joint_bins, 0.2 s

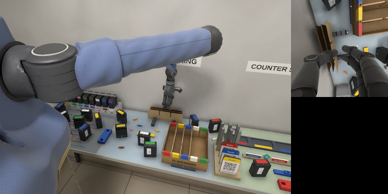R joints 94 59 -123 83 -62 6 -40, 756 -611 167, -1 1 -100, -90 44 1, 10, tips 0 -17 177, 15 16 179, -15 15 178. Torso joints 920. Base. Camera -378 -494 923, 86 4 -51, 4 -100 -1

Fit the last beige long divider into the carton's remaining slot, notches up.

127 117 127 117 130 135 99 16 128 128 128 128 128 128 128 128 128 128 128 128 128
